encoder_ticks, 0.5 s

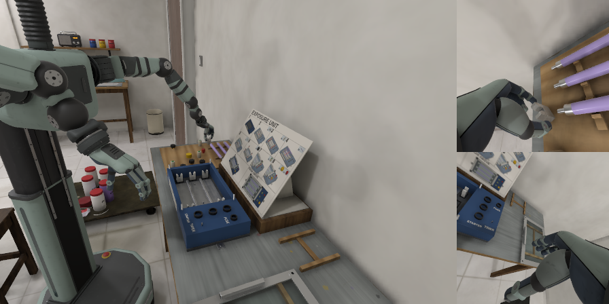R joints 138 56 37 134 51 24 -23, 442 -249 1059, 0 0 -100, 100 1 0, 81, tips 13 -8 104, 18 87 105, 3 87 105, -11 87 102. L joints 99 60 11 69 18 12 -5, 413 648 845, 0 0 -100, -46 -89 0, 24, tips 13 -14 104, 12 -64 105, 5 -36 62, -8 -34 56. Torso joints 836. Base. Camera 741 -670 1376, -14 90 -42, 98 17 4
3623,2681,2471,3576,2632,2317,1787,81,13,-8,104,18,87,105,3,87,105,-11,87,102,3175,2733,2177,2829,2249,2189,1992,24,13,-14,104,12,-64,105,5,-36,62,-8,-34,56,836,0,0,2048

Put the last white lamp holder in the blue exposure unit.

3623,2681,2470,3576,2632,2317,1787,81,13,-8,104,18,87,105,3,88,105,-11,87,102,3171,2732,2178,2826,2248,2187,1993,12,13,-21,104,13,-55,105,5,-36,63,-8,-34,56,836,0,0,2048
